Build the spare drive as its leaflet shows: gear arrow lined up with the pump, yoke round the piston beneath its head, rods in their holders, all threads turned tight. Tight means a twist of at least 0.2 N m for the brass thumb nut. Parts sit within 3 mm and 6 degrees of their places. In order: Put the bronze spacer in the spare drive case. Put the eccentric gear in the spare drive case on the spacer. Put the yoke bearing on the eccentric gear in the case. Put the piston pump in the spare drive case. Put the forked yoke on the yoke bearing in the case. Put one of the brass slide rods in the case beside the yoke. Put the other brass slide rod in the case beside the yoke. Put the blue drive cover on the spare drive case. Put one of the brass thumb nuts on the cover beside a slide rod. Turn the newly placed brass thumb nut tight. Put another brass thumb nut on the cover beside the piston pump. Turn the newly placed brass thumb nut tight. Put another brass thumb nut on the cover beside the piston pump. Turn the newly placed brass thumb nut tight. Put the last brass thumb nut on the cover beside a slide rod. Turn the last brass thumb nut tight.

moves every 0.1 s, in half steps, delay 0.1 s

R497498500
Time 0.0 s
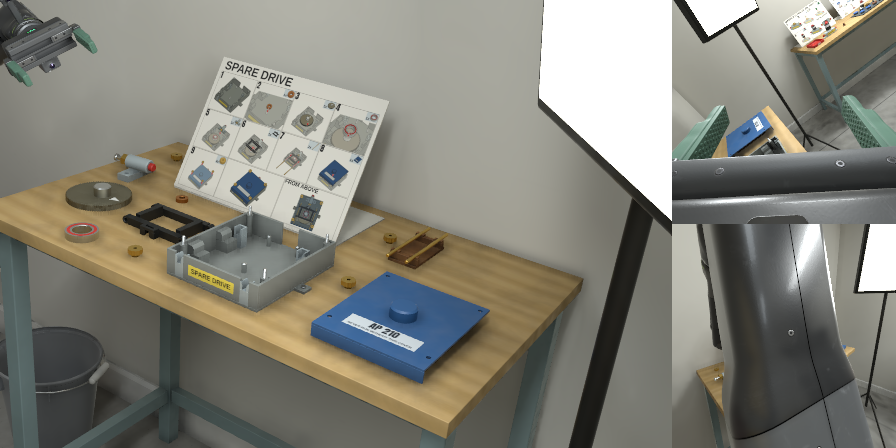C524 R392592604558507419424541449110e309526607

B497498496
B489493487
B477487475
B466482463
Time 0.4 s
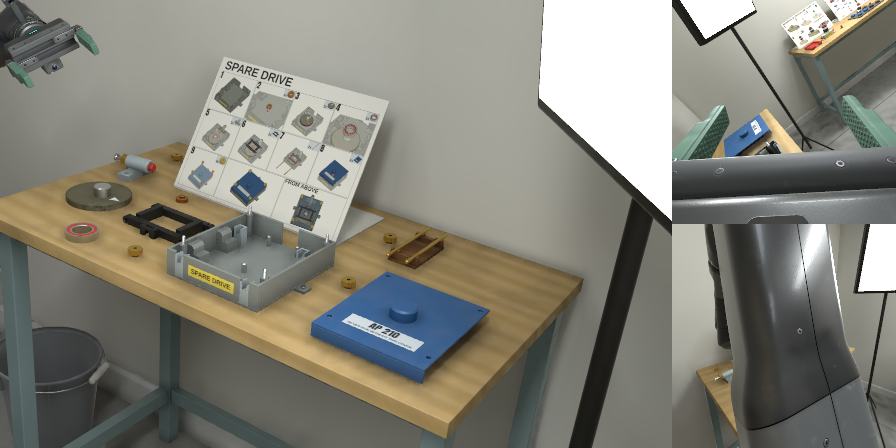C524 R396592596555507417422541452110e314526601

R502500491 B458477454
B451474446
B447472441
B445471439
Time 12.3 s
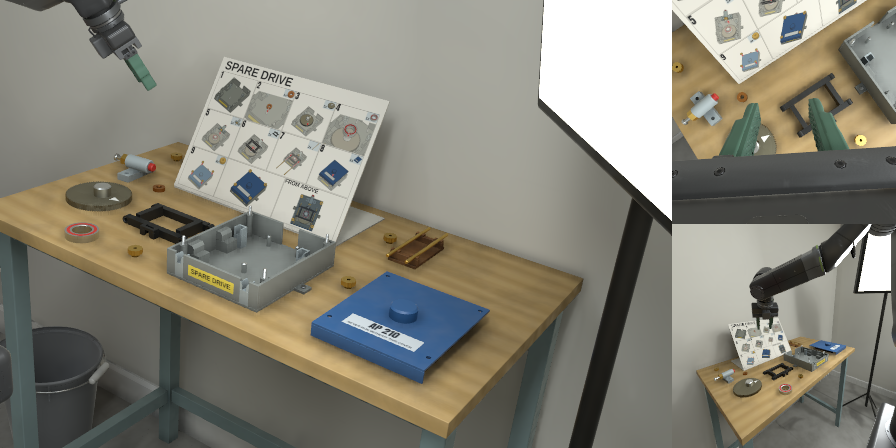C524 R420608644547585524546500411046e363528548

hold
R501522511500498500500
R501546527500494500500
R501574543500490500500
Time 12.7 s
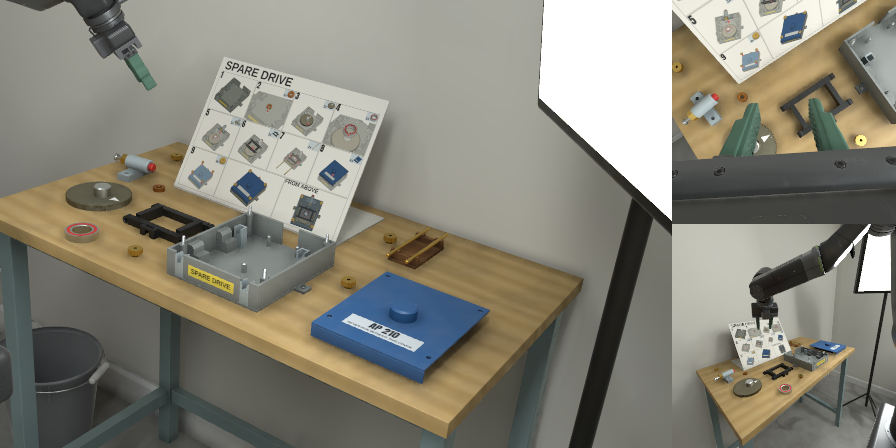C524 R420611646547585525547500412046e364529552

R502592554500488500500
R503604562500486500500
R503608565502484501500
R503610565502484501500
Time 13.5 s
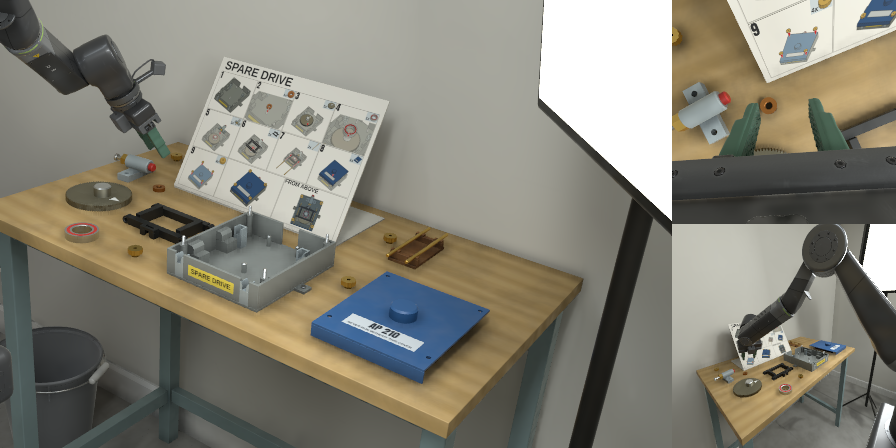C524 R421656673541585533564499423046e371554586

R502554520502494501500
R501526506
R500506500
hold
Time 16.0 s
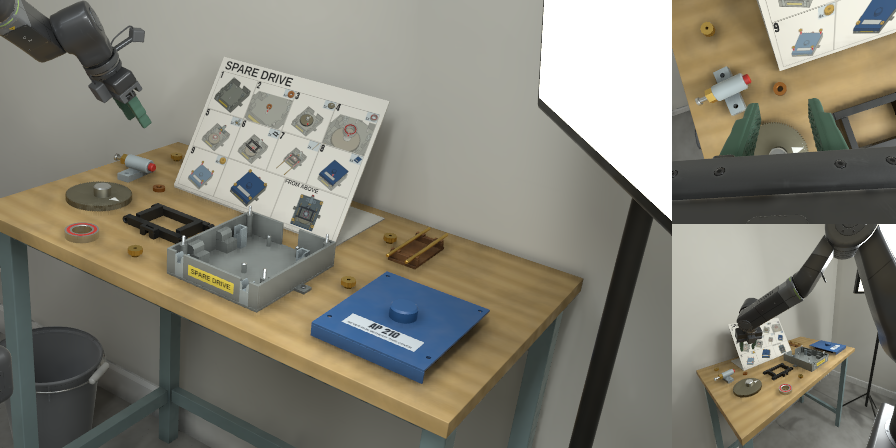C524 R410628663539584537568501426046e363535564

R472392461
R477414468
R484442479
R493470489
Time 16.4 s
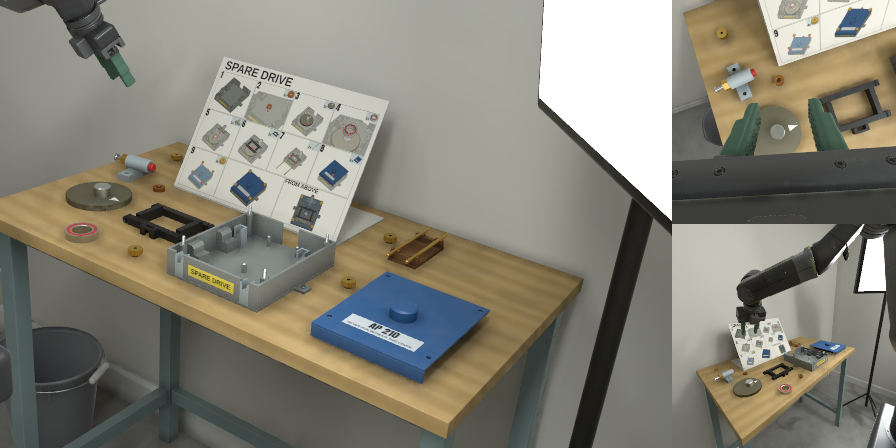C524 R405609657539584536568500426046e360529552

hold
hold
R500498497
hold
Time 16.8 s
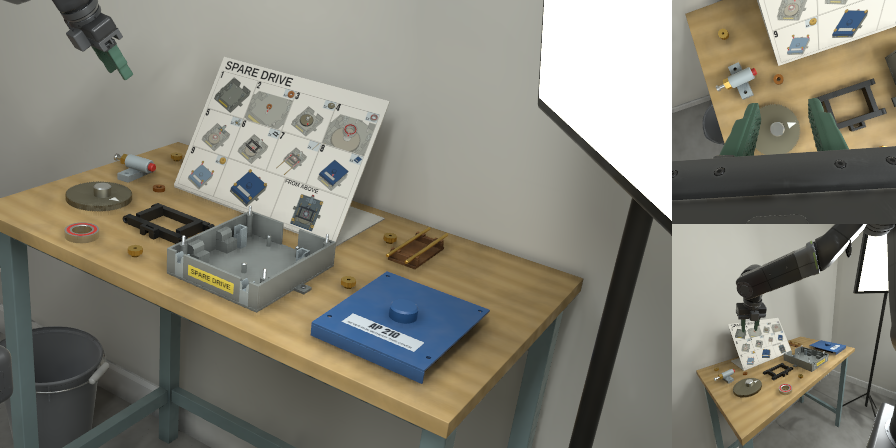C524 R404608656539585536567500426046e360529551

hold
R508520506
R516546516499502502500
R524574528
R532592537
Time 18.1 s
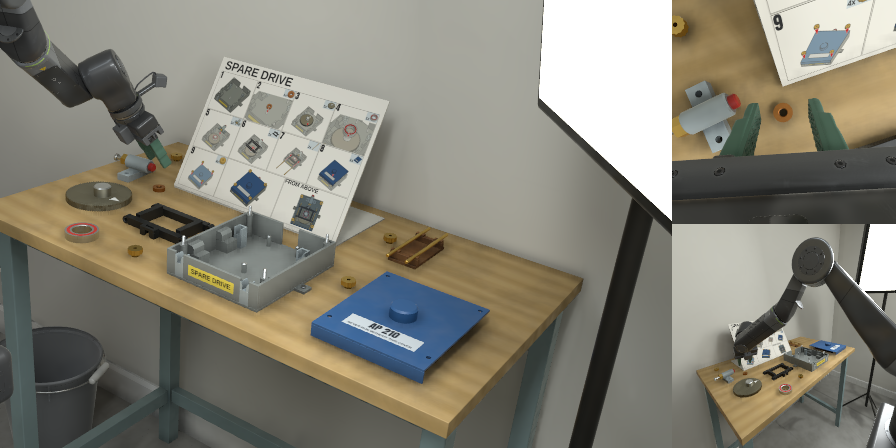C524 R421663677539585535567500425046e371557589

R503526500
hold
hold
hold
R500512500501498498500
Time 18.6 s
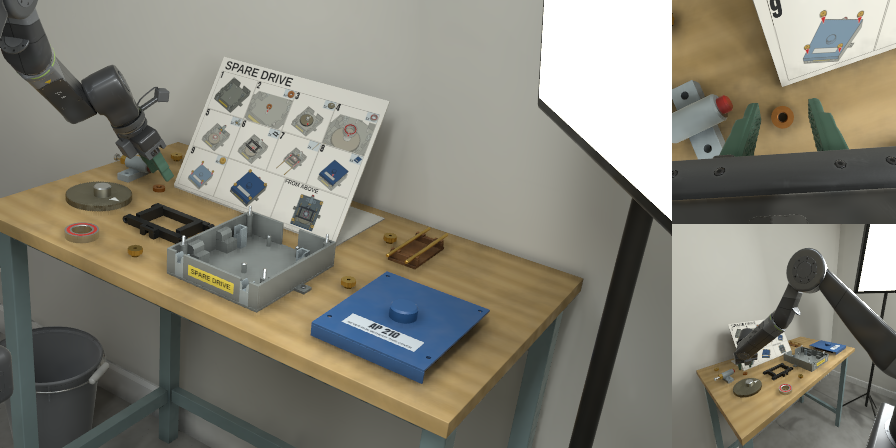C524 R421666677539585535567500426046e372559591

R499524502501498498460
R500518500500500500460
R501504498502500501460
R500496497
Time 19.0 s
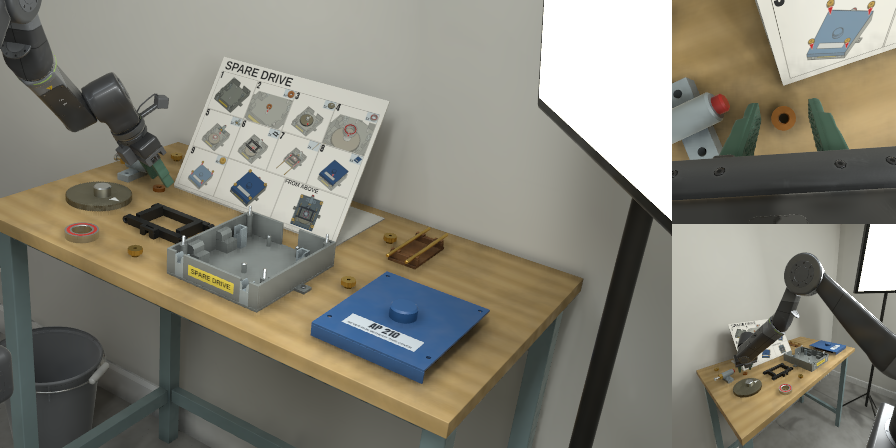C524 R421670678539585536567500426031e373561592

R500498497500500500469
hold
hold
hold
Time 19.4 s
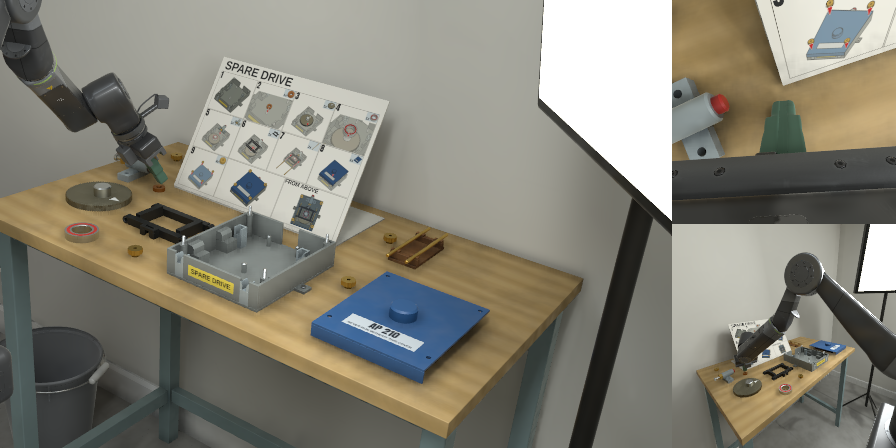C524 R421670678539585536567500426000e373561592

R493474489500500500540
R485446480500500500540
R477416471501500498540
R474398463500500500540
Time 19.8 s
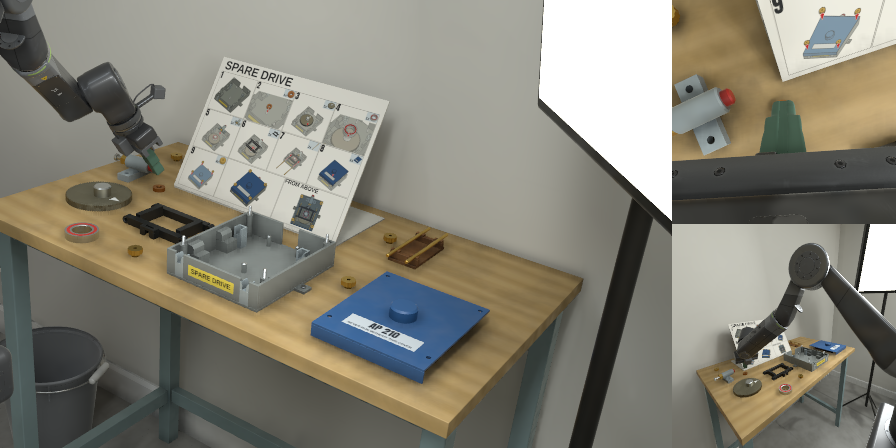C524 R418660674539584536567500426006e370553586

R471386457500500500540
R468382457
R468380457
R468380457
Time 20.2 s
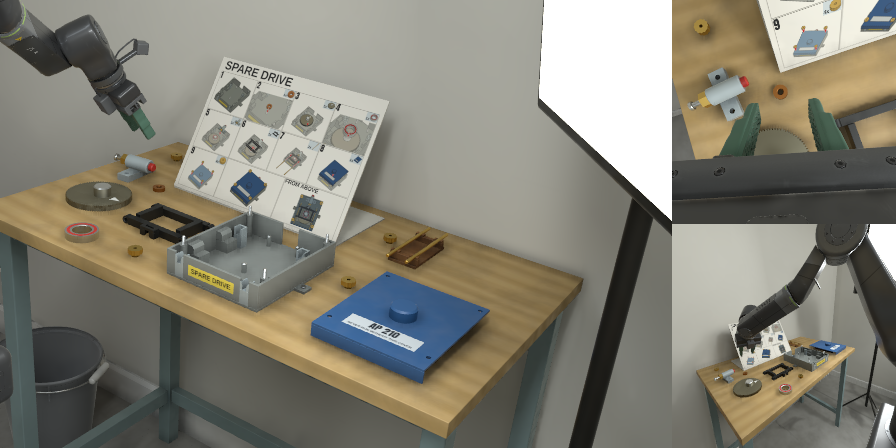C524 R411634665540584537567500426046e364538569

R469384459
R472390461
R479414469
R484442479
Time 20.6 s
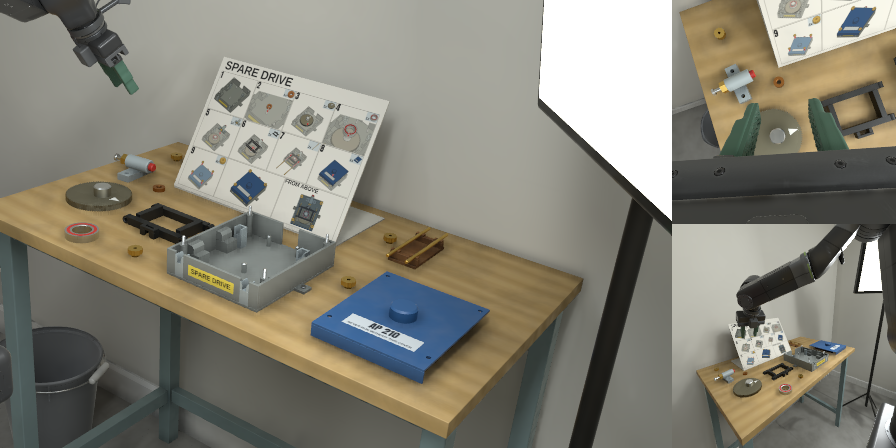C524 R405611658539584537567500426046e360530553

R492470488
hold
hold
hold
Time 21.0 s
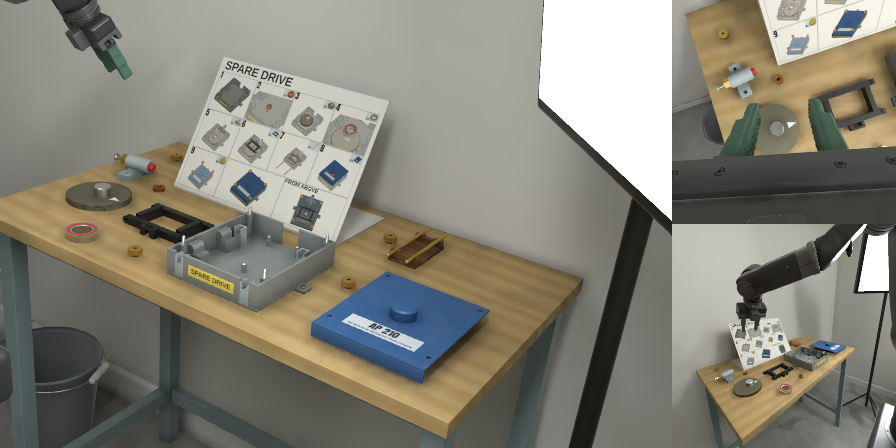C524 R404608656539585536567500426046e360529551

R508520506
R514544517499500502500
R525574529
R532592537
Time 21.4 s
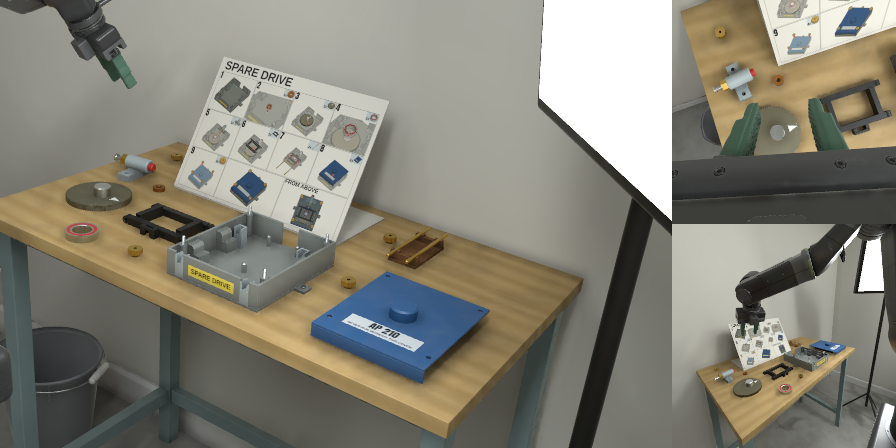C524 R407617660539585535567500426046e361532558

R534606541
R535608542
R535610542
R535608542501500498500
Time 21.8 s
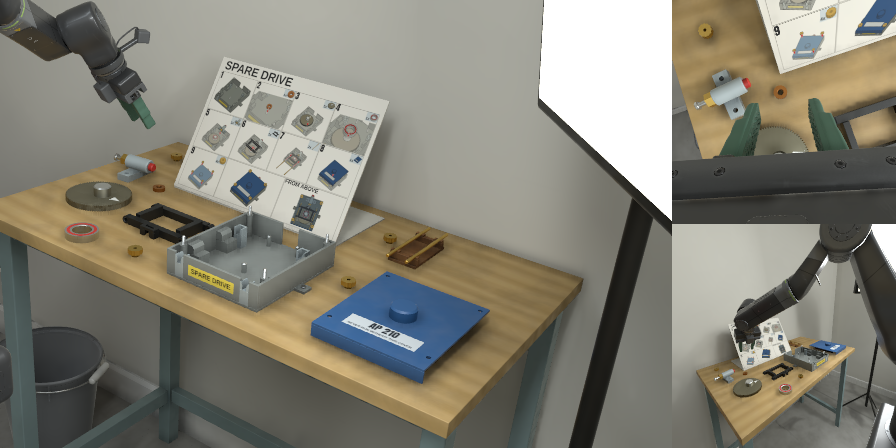C524 R415641670539585535567500426046e367543576

R533604538
R528598532
R517578520
R508554506
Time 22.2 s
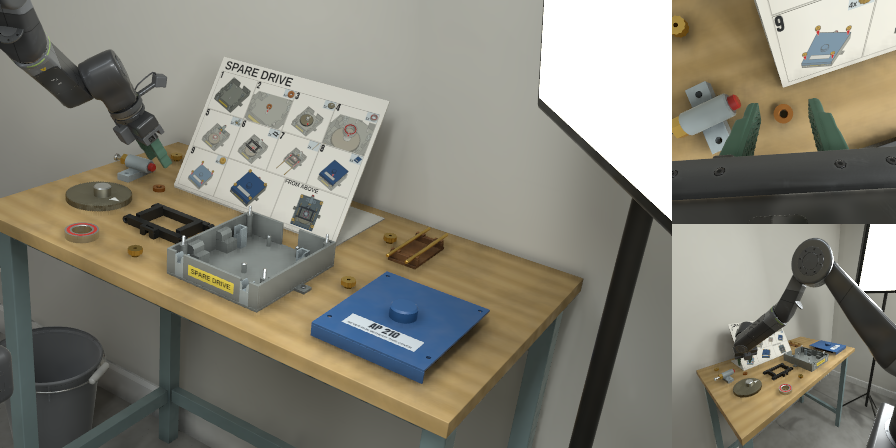C524 R421663677539585535567499426046e371557589

R500524500
R500506497
hold
R501498498
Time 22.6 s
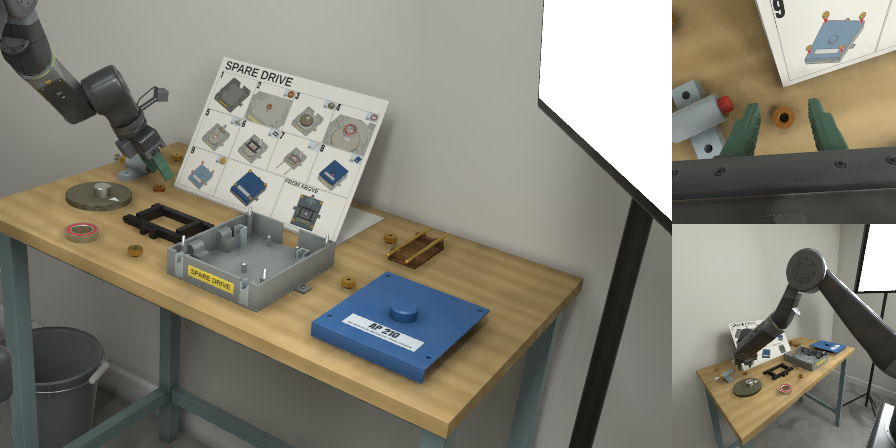C524 R421666678539585535567500426046e372559591

R501500498
R501512498
R501522498
R501516498
R500504497
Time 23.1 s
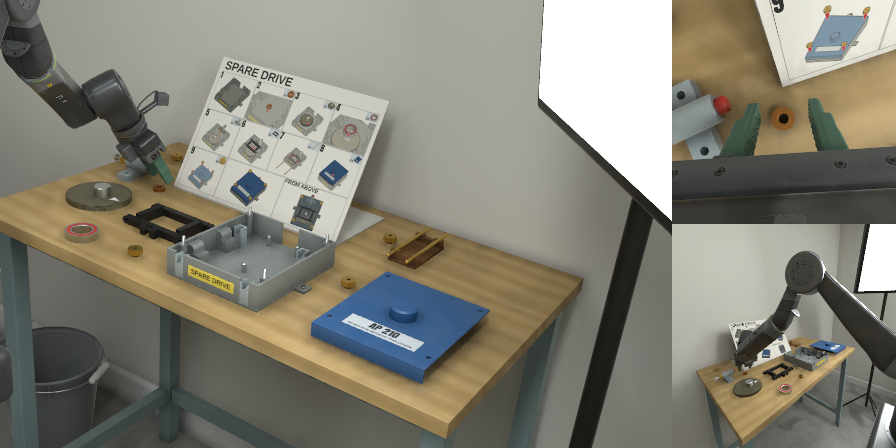C524 R421670678539585535567500426046e373561592

hold
R498498499502500501460
R498498499502500501460
R501498498500500500460
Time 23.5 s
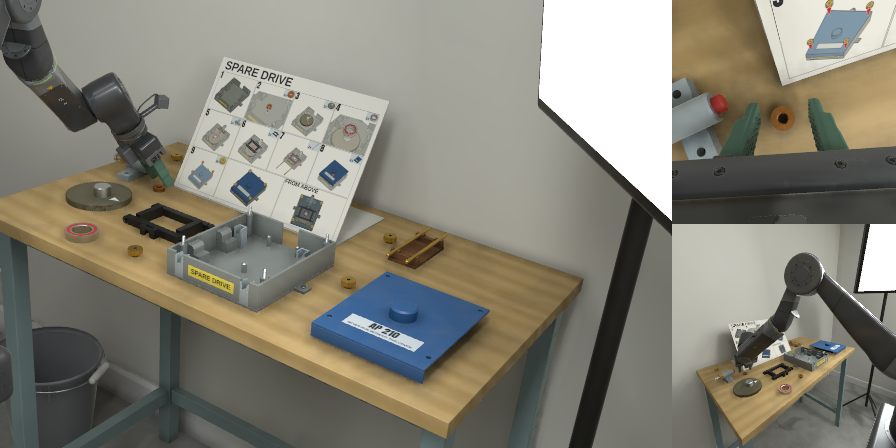C524 R421670678539585536567500426046e373561592

hold
R500498497500500500464
hold
hold
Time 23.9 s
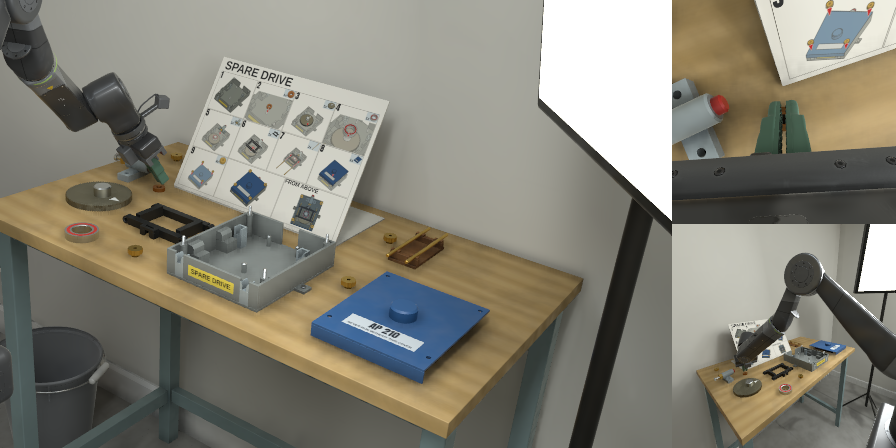C524 R421670678539585535567500426000e373561592

hold
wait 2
R501498498501500498540
R501498498501500498540
R500498497500500500540
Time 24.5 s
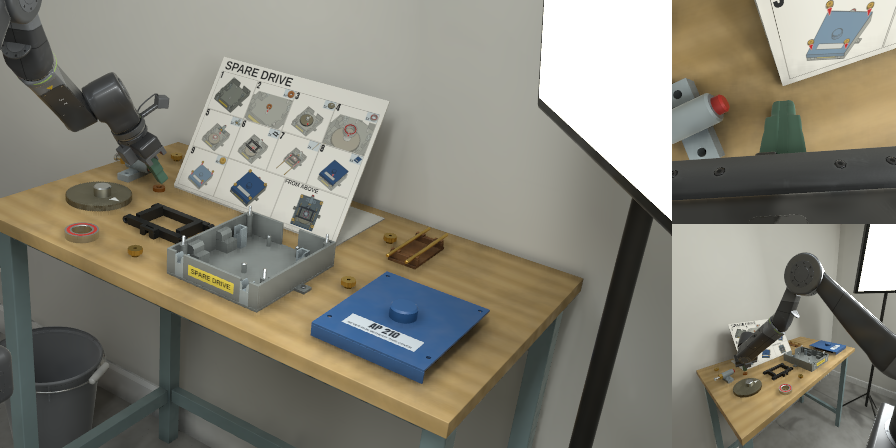C524 R421670678540585536567500426000e373561592

R500498497500500500540
R500498497500500500540
R500498497500500500525
hold
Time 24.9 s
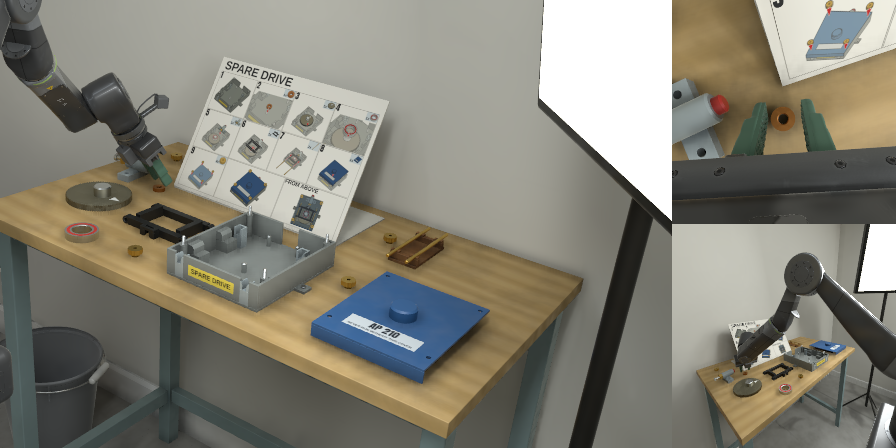C524 R421670678540585536567500426046e373561592

hold
R498512499500502500500
R496526499502502501460
R496520499502502501460
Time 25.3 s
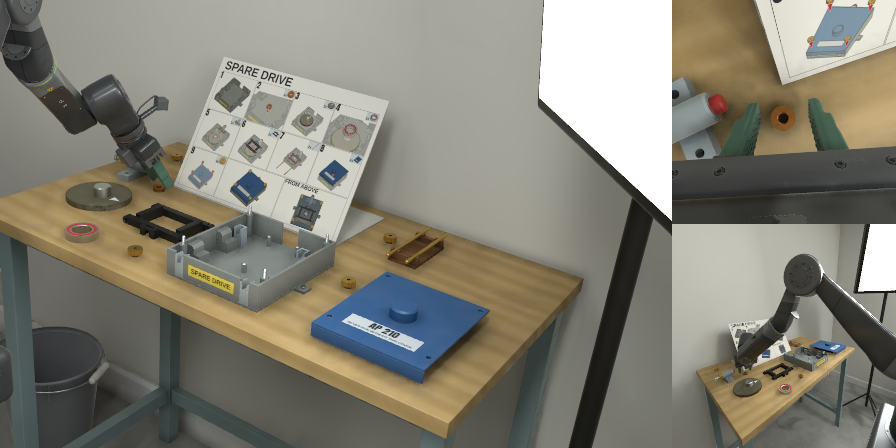C524 R421673678540585536567500425046e373562594

R498506499500500500460
R500498497
hold
R500496497500502500469
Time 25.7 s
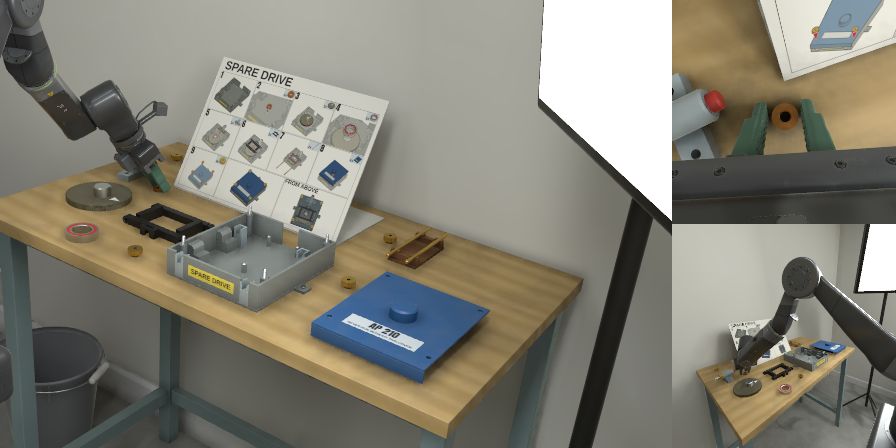C524 R421674678540585535567500425025e373563594

hold
hold
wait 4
R501476498500498500500
R501452496
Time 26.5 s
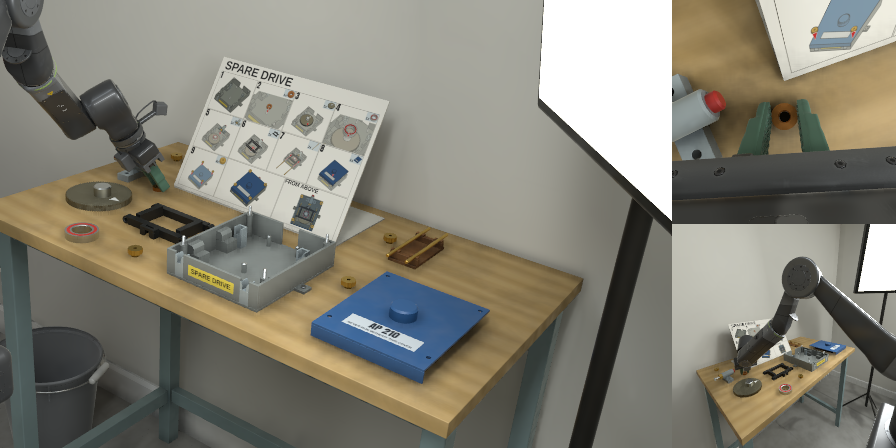C524 R421673678540585535566500425024e372562593

R510426482500504500500
R521412465500512500500
R540424437500522500500
R553448411500530500500
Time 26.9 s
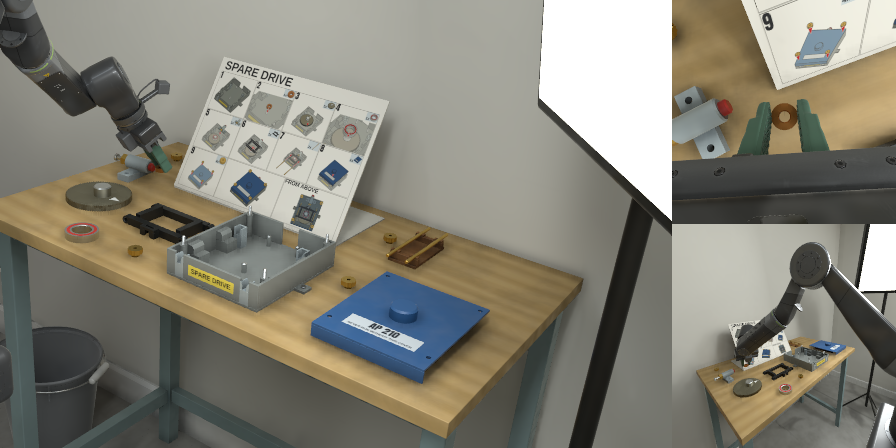C524 R424657673542585533562500421024e372551584

R563470399500534500500
R566486393500536500500
R565494390498536499500
R565496390498536499500
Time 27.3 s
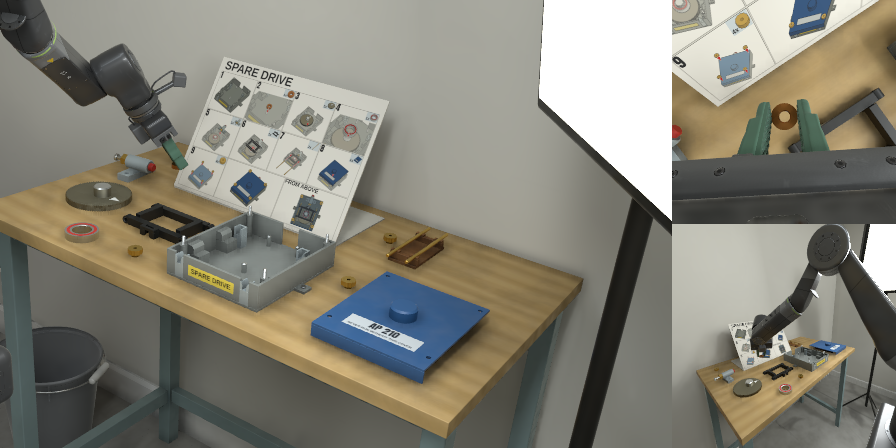C524 R438652651549585522540501408024e377544574

R565498390500536500500
R564500392500536500500
R564500392498536499500
R563498391500536500500
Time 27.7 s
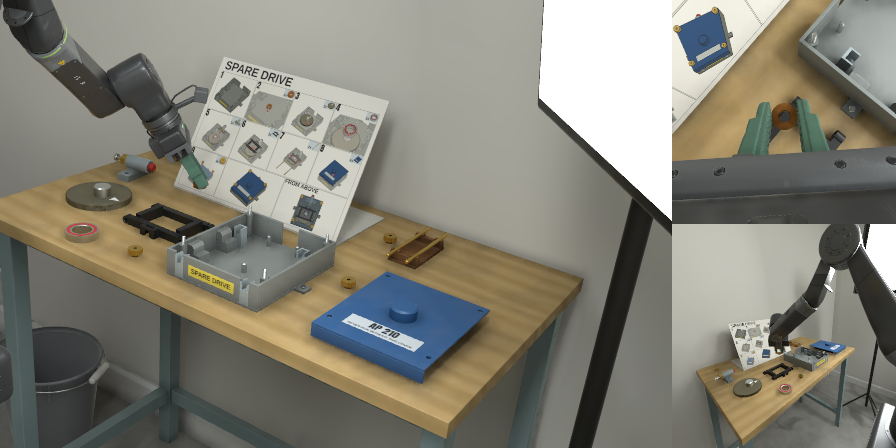C524 R452652627552585508514500401024e384541566

R561498392500536500500
R560500394498536499500
R559506398498534499500
R555516403500532500500
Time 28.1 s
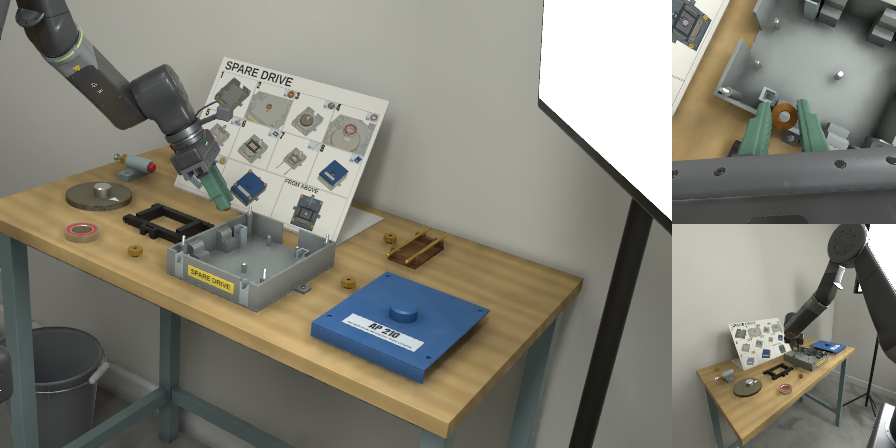C524 R466652604553585493486500401024e391539560

R545536421500528500500
R533552442498520499500
R516556469498510499500
R502546488
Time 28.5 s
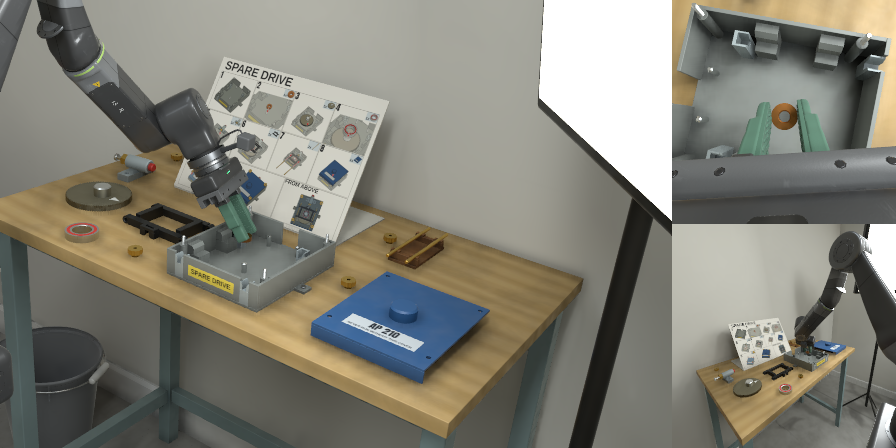C524 R475661589550585483468500405024e400544561

R496524499
R497506500
hold
hold
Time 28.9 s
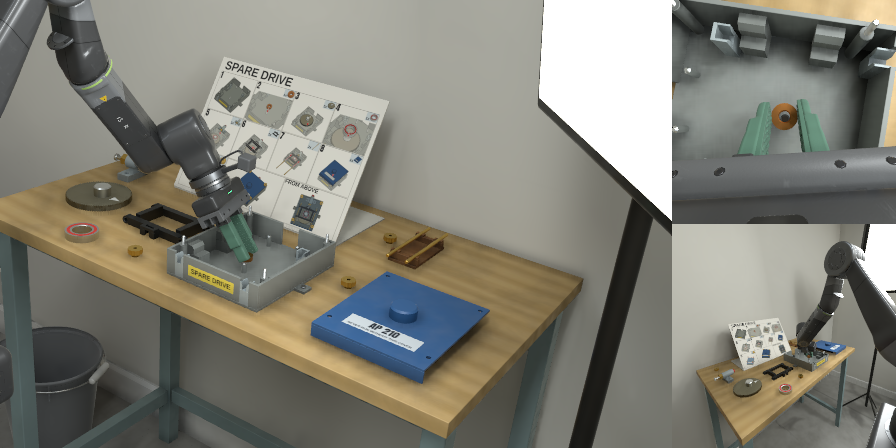C524 R475666588550585483468500405024e402545562

R498500499
R497504500
R494508501
R496508499
R498508499
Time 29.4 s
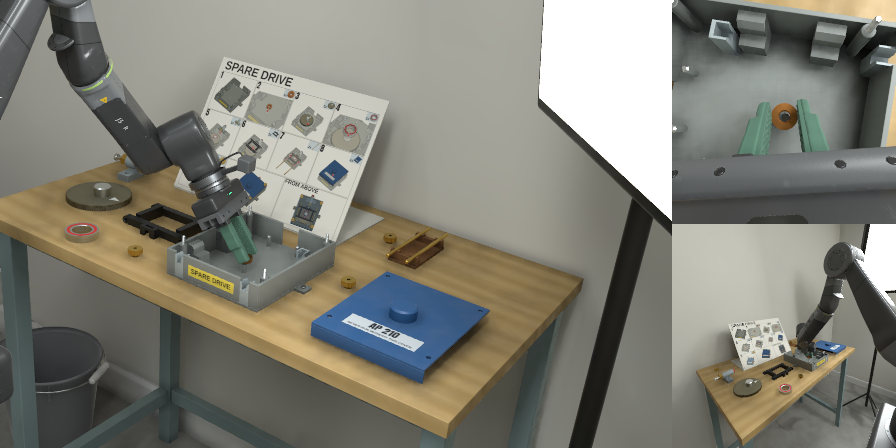C524 R475667589550585483468500405024e402546563

R500510500
R498510499
R498510499
R498508499
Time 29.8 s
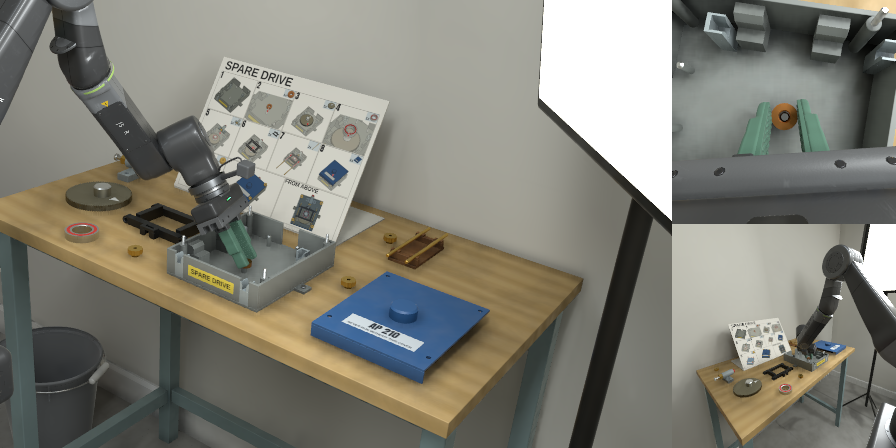C524 R475670589550585483468500405024e403548564

R498508499
R498508499
R498508499
R498506499
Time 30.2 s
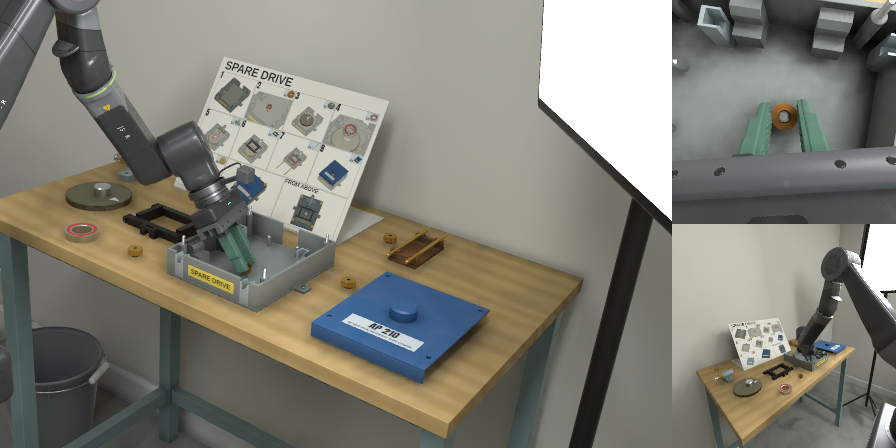C524 R475672589550585483468500405024e404549565

hold
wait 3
R498500499500502500512
hold
hold
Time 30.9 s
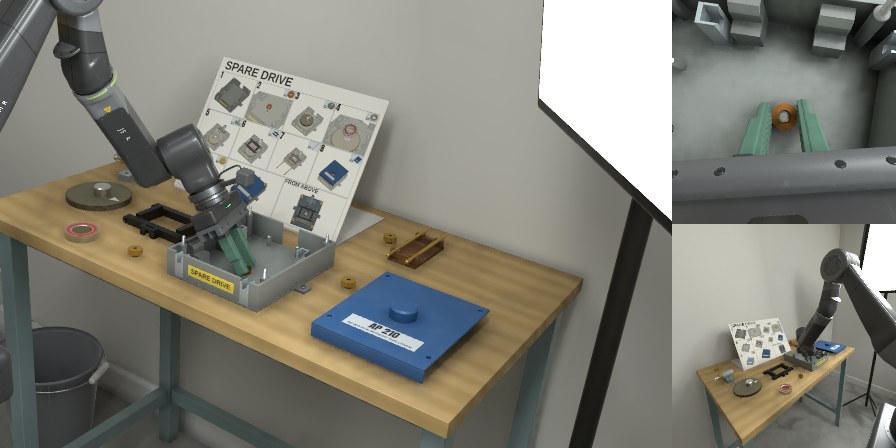C524 R475673589550585483468500405024e404549565

hold
hold
hold
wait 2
R497476500
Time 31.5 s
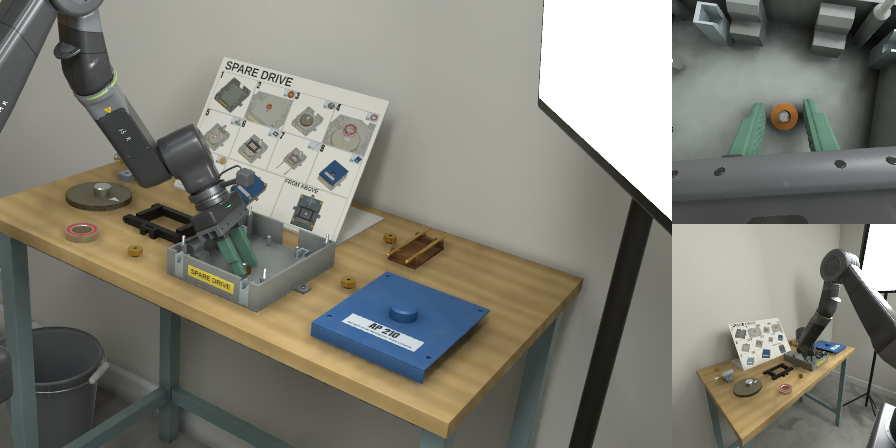C524 R475673588550585483467500405036e404549565

R495452503502502501500
R472438521503516505500
R443440541505534509522
R418460561507548514500
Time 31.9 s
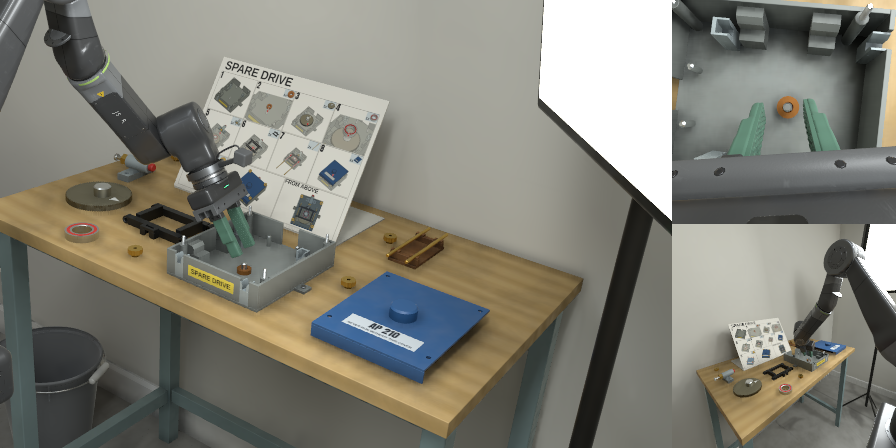C524 R469661593545587479456501410036e396544564

R406482572510558516500
R399496580513562516500
R397500580516562516500
R397502583525562520500
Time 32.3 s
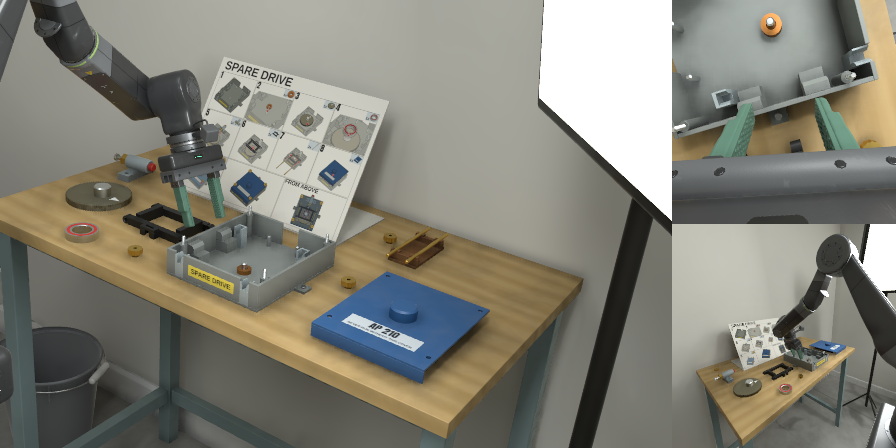C524 R448659610523593472421502439058e389546571

R399502587535562521500
R400500589537562518500
R400500589538564514500
R404500587529564509500
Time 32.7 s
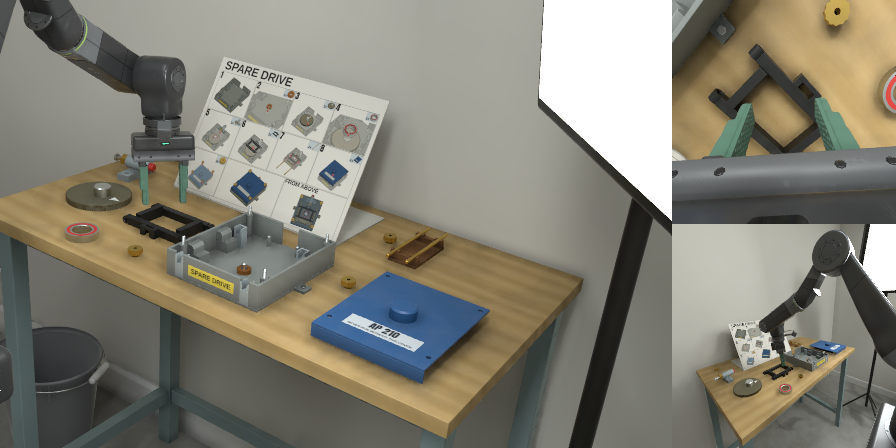C524 R426660629503600493402501481058e382545573

R407500584517562504500
R407500584504562501500
R408500579499562502500
R412506575499560502500
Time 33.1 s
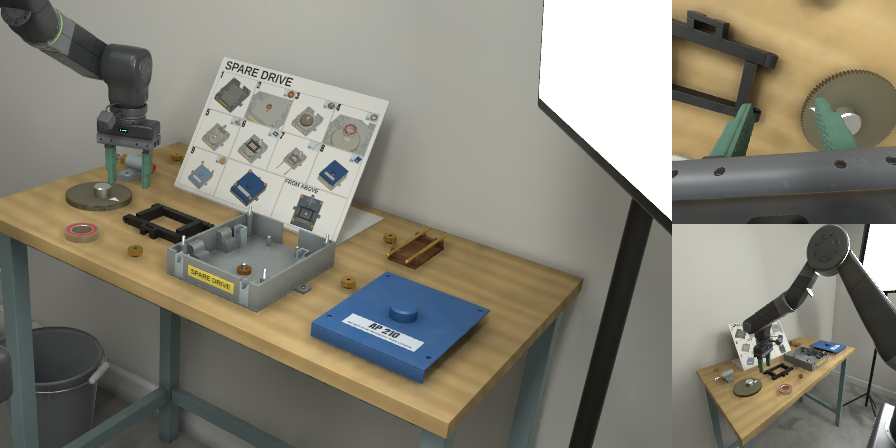C524 R406660647500600498404501528058e373548580

R422514565503552500500
R450524544506534499500
R478530520504516501500
R495522503503506500500
